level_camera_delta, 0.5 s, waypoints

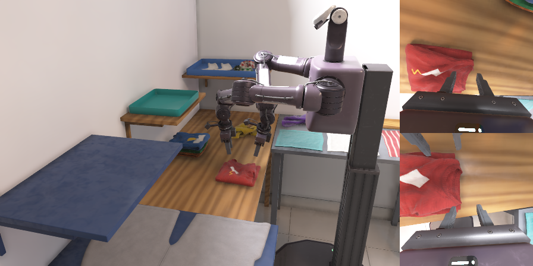R 264 755 1542, -16 96 22, 29 -17 94, 48. L 127 742 1547, 17 98 11, 19 -14 97, 48. Base. Camera 1624, -1 39 92, 100 3 0

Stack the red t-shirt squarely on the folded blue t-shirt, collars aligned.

R500500500 L507515530505511501500 B500500500
